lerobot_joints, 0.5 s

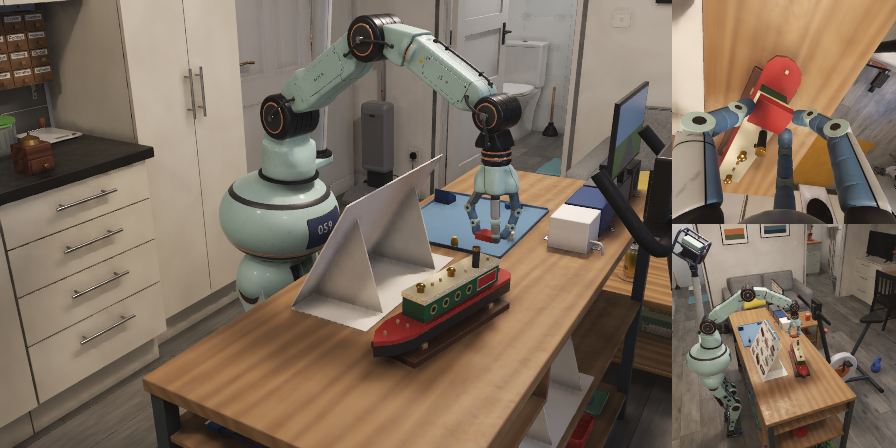R joints 13 45 68 1 59 -2, 625 -143 166, 6 -2 -100, 98 -19 7, 38, tips 0 -45 147, 14 11 148, -15 10 149. Torso joints 315. Base. Camera 1090 -1441 719, -52 77 -37, 84 55 -2
{"j1.pos": 12.7, "j2.pos": 44.5, "j3.pos": 68.0, "j4.pos": 0.6, "j5.pos": 59.0, "j6.pos": -1.7, "grip.pos": 27, "thumb_x.pos": 0.0, "thumb_y.pos": -45.3, "thumb_z.pos": 147.2, "index_x.pos": 13.9, "index_y.pos": 10.7, "index_z.pos": 148.1, "middle_x.pos": -14.6, "middle_y.pos": 10.4, "middle_z.pos": 148.6, "t1.pos": 315.1, "forward.pos": 0.0, "left.pos": 0.0, "turn_left.pos": 0.0}

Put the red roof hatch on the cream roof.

{"j1.pos": 14.6, "j2.pos": 50.4, "j3.pos": 59.5, "j4.pos": 0.5, "j5.pos": 65.7, "j6.pos": -3.0, "grip.pos": 16, "thumb_x.pos": 0.0, "thumb_y.pos": -36.9, "thumb_z.pos": 146.1, "index_x.pos": 13.1, "index_y.pos": 7.1, "index_z.pos": 146.9, "middle_x.pos": -13.3, "middle_y.pos": 6.4, "middle_z.pos": 147.6, "t1.pos": 315.1, "forward.pos": 0.0, "left.pos": 0.0, "turn_left.pos": 0.0}
